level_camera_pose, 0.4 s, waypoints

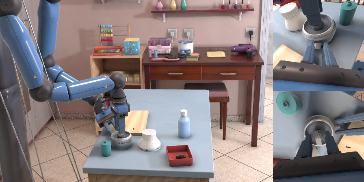R -105 749 1646, 0 100 0, -36 0 93, 36. L -132 797 1710, 46 50 -73, -88 35 -32, 23. Base. Camera 830, -1 33 94, 100 4 0
R474687662500600500464500593036 L467699677546550427412535468023 B500500500

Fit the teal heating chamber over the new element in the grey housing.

R468677653500600500464500593062 L467699677546550427412534468023
